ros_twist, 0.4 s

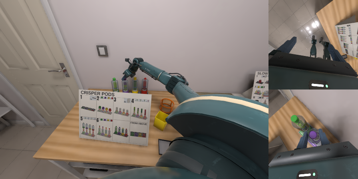R 665 -444 199, 61 16 -77, 27 -96 1, 37. L 472 236 384, 0 0 -100, 0 -100 0, 110. Base. Head -41 36. Camera 95 -57 570, 61 -53 -58, -66 -75 0

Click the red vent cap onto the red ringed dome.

right_twist: {linear: {x: -0.064, y: -0.046, z: 0.084}, angular: {x: 0.00, y: 0.03, z: -0.30}}
right_gripper: {position: 0.034}
left_twist: {linear: {x: 0.000, y: 0.000, z: 0.000}, angular: {x: 0.00, y: 0.00, z: 0.00}}
left_gripper: {position: 0.110}
cmd_vel: {linear: {x: 0.000, y: 0.000}, angular: {z: 0.000}}
head: {pan: 0.00, tilt: 0.00}
